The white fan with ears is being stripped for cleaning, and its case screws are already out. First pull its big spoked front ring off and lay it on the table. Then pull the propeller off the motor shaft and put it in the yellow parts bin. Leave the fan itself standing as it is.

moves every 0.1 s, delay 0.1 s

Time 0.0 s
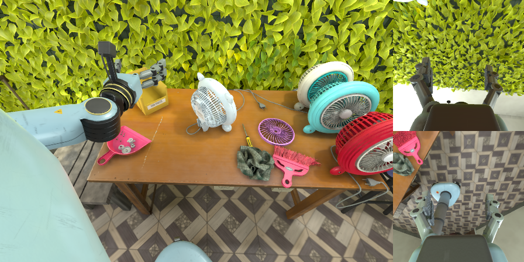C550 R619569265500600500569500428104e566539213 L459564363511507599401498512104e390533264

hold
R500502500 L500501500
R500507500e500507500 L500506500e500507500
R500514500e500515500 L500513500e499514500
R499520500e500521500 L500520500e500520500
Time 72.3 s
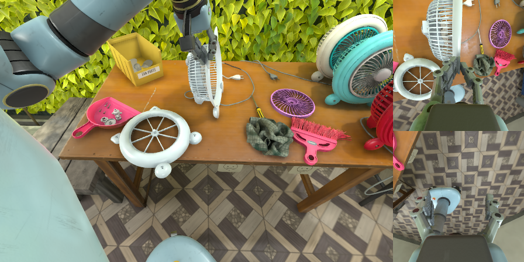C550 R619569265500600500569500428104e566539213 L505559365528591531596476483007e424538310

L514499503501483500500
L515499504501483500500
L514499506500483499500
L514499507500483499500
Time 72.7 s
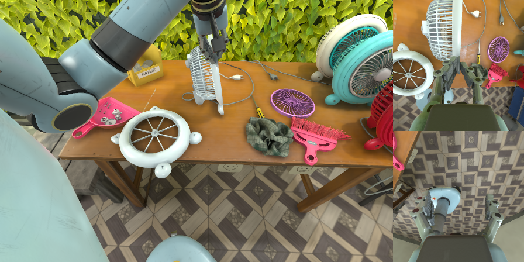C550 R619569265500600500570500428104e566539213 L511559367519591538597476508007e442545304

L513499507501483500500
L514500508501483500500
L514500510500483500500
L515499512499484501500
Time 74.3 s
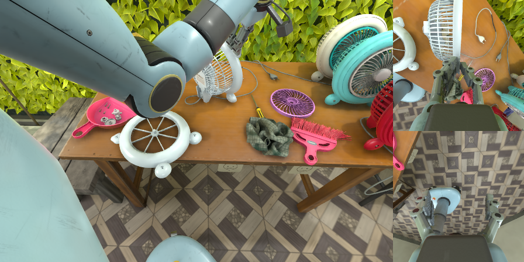C550 R619570265500600500570500428104e566539213 L526559380491592538577482561007e479538306

L499500500500500500540
L499500500500500500535
hold
hold
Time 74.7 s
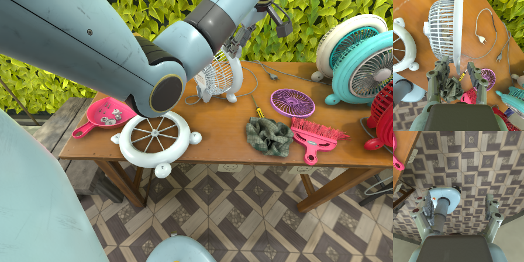C550 R619569265500600500570500428104e566539213 L526559380491592538577483561048e479538306

L500499499
hold
L501499499
L508495495
L517491490
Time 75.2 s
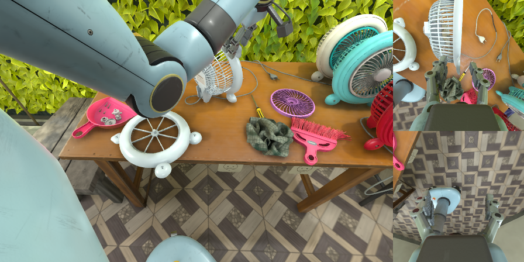C550 R619569265500600500569500428104e566539213 L526559379491592538578483561050e479538306

L523488487
L525486486
L525486486
L524487486
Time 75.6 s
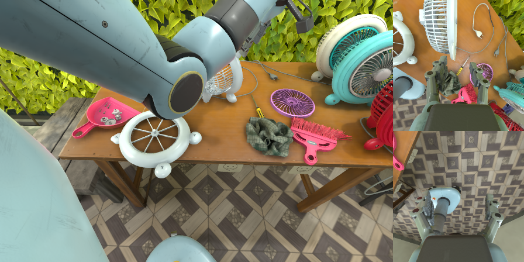C550 R619570265500600500569500428104e566539213 L535555375490592538578483561050e488535303

L520490488
L514492492
L507496496
hold
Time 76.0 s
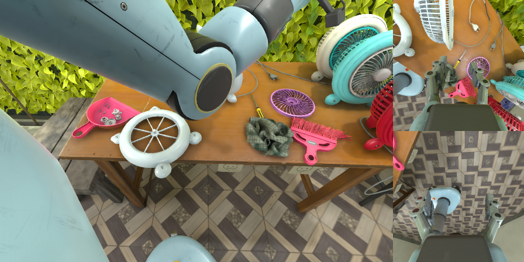C550 R619570265500600500570500428104e566539213 L544550370490592538578483561050e495532299

hold
hold
hold
hold
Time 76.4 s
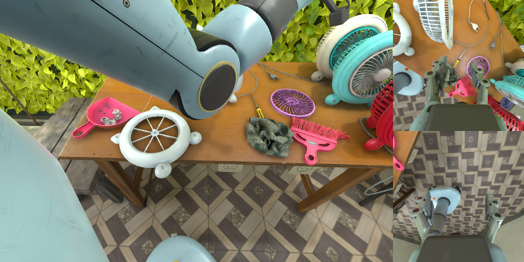C550 R619570265500600500570500428104e566539213 L544550370490592538578483561050e496531299

hold
hold
hold
hold
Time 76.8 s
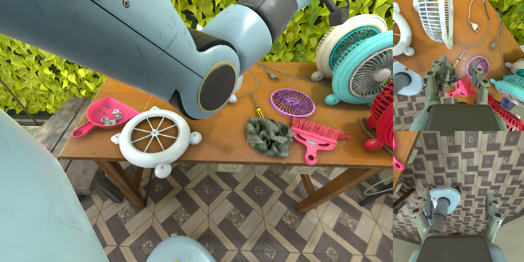C550 R619570265500600500570500428104e566539213 L544550370491592538578483561050e496531299

done
